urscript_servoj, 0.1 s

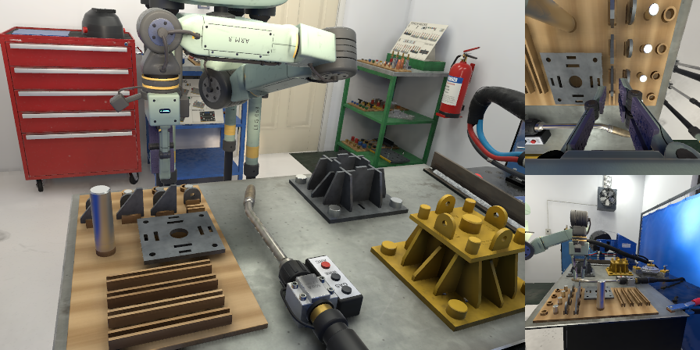R joints -30 110 75 117 65 93 0, 563 -219 129, 0 1 -100, -100 1 0, 20. Torso joints 591. Base. Camera 1265 -314 432, -84 36 -40, 36 93 8
servoj([-0.5274, 1.9229, 1.3156, 2.0452, 1.1416, 1.6300, 0.0031])
rq_move(212)
set_torso([0.591])
set_base([0.000, 0.000, 0.0000])

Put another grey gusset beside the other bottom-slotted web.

servoj([-0.5209, 1.9097, 1.3388, 2.0577, 1.1671, 1.6061, -0.0055])
set_base([0.000, 0.000, 0.0001])
